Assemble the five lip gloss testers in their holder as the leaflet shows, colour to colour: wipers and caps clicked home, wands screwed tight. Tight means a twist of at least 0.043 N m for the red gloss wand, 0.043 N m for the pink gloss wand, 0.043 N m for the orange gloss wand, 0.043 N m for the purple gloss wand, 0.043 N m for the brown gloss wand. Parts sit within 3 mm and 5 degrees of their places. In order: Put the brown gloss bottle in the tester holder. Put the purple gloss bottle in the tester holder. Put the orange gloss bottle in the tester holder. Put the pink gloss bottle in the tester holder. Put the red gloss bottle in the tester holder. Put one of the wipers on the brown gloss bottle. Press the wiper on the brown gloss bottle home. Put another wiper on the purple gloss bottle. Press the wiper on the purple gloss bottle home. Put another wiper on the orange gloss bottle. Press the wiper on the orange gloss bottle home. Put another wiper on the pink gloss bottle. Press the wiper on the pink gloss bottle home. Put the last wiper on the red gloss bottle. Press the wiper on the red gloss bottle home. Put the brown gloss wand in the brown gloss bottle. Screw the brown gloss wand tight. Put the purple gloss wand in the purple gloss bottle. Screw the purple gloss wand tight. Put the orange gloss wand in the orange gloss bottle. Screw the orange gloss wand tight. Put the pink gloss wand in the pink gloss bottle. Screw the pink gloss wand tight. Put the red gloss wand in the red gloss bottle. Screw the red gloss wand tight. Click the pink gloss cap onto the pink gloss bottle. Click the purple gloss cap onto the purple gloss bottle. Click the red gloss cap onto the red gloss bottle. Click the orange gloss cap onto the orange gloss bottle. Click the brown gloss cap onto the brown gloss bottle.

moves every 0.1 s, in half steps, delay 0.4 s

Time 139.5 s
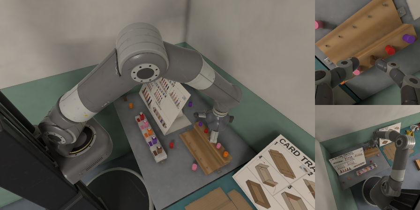C546 R561678369500600506518494598030t500472676i530624657m500525678r470623659e490549331

R500500500
R502502501
R499514502
R499526502r500502498
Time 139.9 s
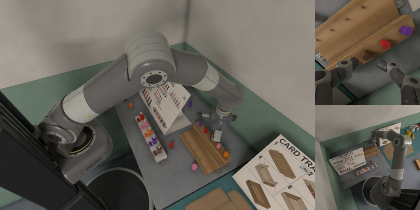C546 R563680371501600506518494598030t500472676i530624657m500525678r470623659e491551332

R500536500t500503499i500499501m500495499r500501499
R500540500t500503500i500501500m500497500r500502498
R500526500500496500500t500504500m500495500
Rt500504500m500496500
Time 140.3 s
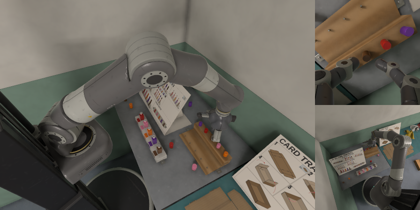C546 R563683371501600506518494598030t500472676i530624657m500525678r470623659e493553332

Rt500504500m500496500
R497498501500502500500t500504500m500496500
Rt500504500m500496500
R500500500500502500500t500501500m500501500
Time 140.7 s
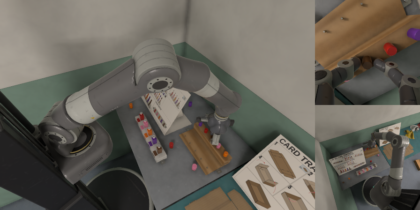C546 R564688371501600506517494598022t500476676i530625656m500520678r470622660e495556332

Rt500502499i500498502m500495498r500502498
Rt500506498i500494505m500489496r500499501
R500498500t500508497i500493506m500485494r500494505
R500490500t500508497i500493506r500492506
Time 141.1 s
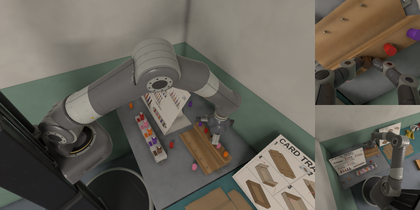C546 R563688371501600506518494598017t500479676i530625656m500518678r470622660e495556332

R500482500t500509497i500492506m500487495r500491507
R499470502i500492506r500493505
R500460500i500492506r500493505
R500450500i500492505r500496502
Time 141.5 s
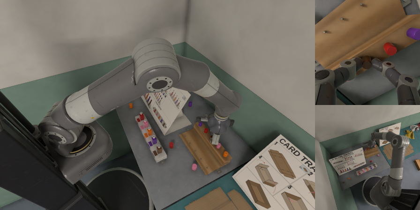C546 R563687371501600506518494598014t500479675i530619662m500516677r470616664e494555332

R500444500i500494504r500497502
R500438500r500498501
R497440498500498500500t500509497i500496502r500496502
R479458488500492500500i500498501r500497502
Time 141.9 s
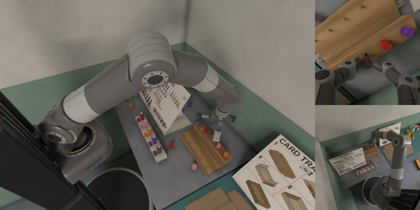C546 R563679371501600506518494598014t500479675i530609670m500516677r470608670e491551332

R455476477500484500500i500498501r500496502
R429482466499476502500i500497501
R408480457499472502500
R395478456500468500500i500497501r500498501
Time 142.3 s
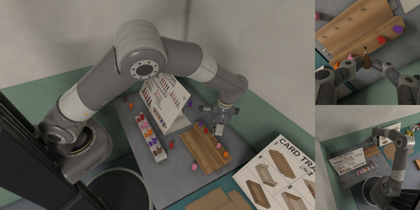C546 R561667370502600506515494599014t500479675i530603673m500516677r470604672e485544331

R390478459502464501500i500495502r500497501e420450468
R389486468501458503500e425458476
R388494480499452502500i500496502r500497501e429462491
R385508499499454502500r500496501
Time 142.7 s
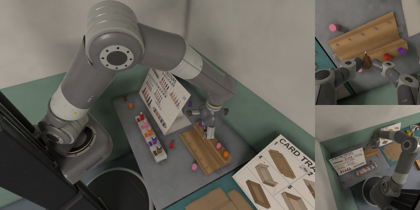C546 R543663361501600506494494600014t500479675i530600674m500516677r470601674e471533325

R385518509499462502500
R392522507501474503500
R402518502501484503500
R425512497499490502500
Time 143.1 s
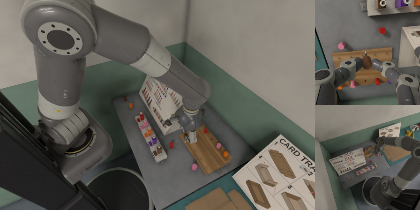C546 R518661357499600506461494592014t500479675i530595676m500516677r470596676e455523322

R449508497
R475506498501498503500
hold
R500500500
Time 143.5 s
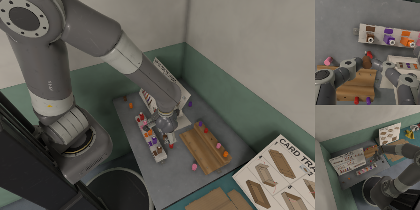C546 R497665357498600505448495585014t500479675i530595676m500516677r470594676e443519326

hold
hold
hold
R499508502
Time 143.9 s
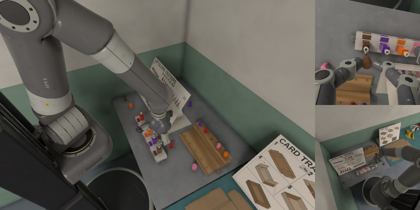C546 R494666357497600505448494585014t500479675i530595676m500516677r470594676e442518327

R498520503
R498538503
R500552500
R500550500
